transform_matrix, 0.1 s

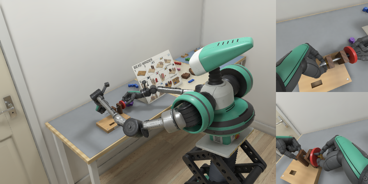R 658 129 879, 3 89 -45, 100 -1 5, 5, tips 15 32 123, 16 61 124, 6 44 69, -9 40 61, -21 40 55. L 657 248 878, -30 -50 -81, -94 0 34, 3, tips 15 -34 124, 16 -58 126, 7 -45 63, -10 -43 55, -22 -42 51. Base. Camera -470 1009 1773, 65 -58 -50, -69 -72 -6
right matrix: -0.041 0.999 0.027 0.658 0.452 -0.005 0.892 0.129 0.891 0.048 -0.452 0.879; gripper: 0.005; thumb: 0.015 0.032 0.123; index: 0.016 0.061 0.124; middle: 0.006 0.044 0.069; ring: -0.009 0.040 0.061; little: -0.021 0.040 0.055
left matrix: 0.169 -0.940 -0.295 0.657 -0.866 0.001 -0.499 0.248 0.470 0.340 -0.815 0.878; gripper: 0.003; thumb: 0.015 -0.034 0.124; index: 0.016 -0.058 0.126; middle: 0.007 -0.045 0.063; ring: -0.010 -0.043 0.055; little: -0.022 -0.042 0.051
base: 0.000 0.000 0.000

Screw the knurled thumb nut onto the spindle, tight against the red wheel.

right matrix: 0.299 0.941 -0.156 0.658 0.455 0.003 0.890 0.129 0.839 -0.337 -0.428 0.878; gripper: 0.000; thumb: 0.015 0.036 0.123; index: 0.016 0.058 0.123; little: -0.020 0.040 0.055
left matrix: 0.168 -0.940 -0.296 0.657 -0.866 0.003 -0.500 0.248 0.471 0.341 -0.814 0.878; gripper: 0.000; thumb: 0.016 -0.055 0.116; index: 0.020 -0.036 0.117; little: -0.021 -0.042 0.051
